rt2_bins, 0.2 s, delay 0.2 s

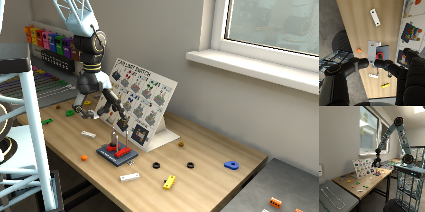R 318 -323 154, 0 0 -100, 20 -98 0, 13, tips 0 -20 158, 30 94 176, 0 16 160, -30 95 176. Camera -610 -166 636, 83 -37 -43, -39 -92 3

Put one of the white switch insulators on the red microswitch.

0 110 117 124 127 128 58 255 128 128 128 128 128 128 128 128 128 128 128 128
